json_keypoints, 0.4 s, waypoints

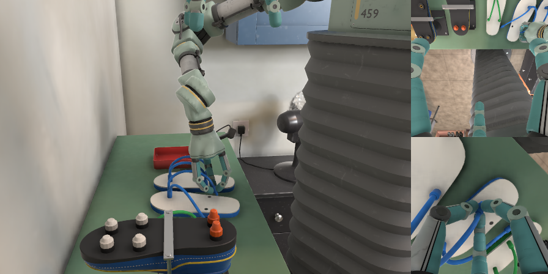R 306 -275 828, -11 17 -98, 45 89 10, 7, tips 0 -11 146, 10 6 146, -11 7 146. L 446 -81 1241, 0 0 -100, 0 -100 0, 142, tips 0 82 147, 71 -41 147, -71 -41 147. Base. Camera 774 336 1257, -55 -76 -36, -81 59 0
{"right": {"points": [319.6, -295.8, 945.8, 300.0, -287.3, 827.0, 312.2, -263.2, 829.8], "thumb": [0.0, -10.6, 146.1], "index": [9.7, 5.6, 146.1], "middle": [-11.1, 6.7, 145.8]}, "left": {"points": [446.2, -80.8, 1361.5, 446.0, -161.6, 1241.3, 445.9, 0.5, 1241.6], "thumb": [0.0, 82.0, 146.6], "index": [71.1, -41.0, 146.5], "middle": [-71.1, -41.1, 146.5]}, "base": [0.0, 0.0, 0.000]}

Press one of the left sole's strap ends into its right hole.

{"right": {"points": [298.1, -262.8, 953.0, 313.0, -292.2, 836.9, 320.1, -268.4, 834.4], "thumb": [0.0, 6.4, 136.0], "index": [-10.8, -5.9, 131.5], "middle": [10.9, -6.3, 130.8]}, "left": {"points": [445.9, -80.4, 1361.5, 445.8, -161.4, 1241.4, 445.7, 0.7, 1241.6]}, "base": [0.1, -0.1, 0.000]}
